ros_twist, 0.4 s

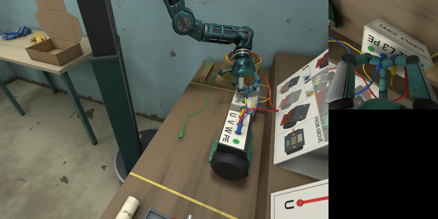R 453 -207 857, 17 -35 -92, 65 74 -17, 7, tips 0 -15 136, 5 3 131, -12 7 135. Base. Camera 14 -813 1355, 9 75 -65, 99 -16 -5

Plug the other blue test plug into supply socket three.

twist: {linear: {x: 0.000, y: 0.000, z: 0.000}, angular: {x: 0.00, y: 0.00, z: 0.00}}
gripper: {position: 0.010}
thumb: {thumb_x: 0.000, thumb_y: -0.034, thumb_z: 0.022}
index: {index_x: 0.017, index_y: 0.010, index_z: 0.008}
middle: {middle_x: -0.040, middle_y: 0.030, middle_z: 0.032}
cmd_vel: {linear: {x: 0.000, y: 0.000}, angular: {z: 0.000}}
